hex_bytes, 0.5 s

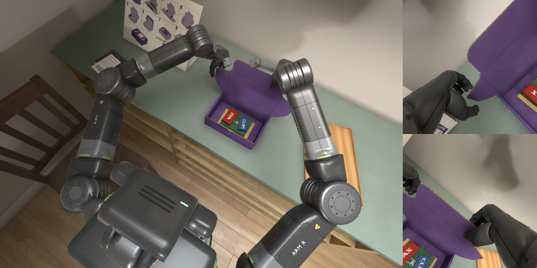R 287 543 446, 6 99 13, 42 -14 90, 0, tips 15 37 125, 21 53 126, 4 51 126, -13 51 122, -28 53 110. L 99 623 567, 0 100 0, -69 0 -72, 43, tips 15 -18 124, 21 -76 126, 4 -76 125, -12 -76 121, -27 -78 109. Base. Camera 1602, 5 91 40, 100 -5 0

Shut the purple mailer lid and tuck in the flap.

8007E588F800800800FFA83C9B46E37E46FD77681276E7A18147A57D680B7CE7F58058077FA8008008008F1800800800800800800800800800800800800800800800800800800
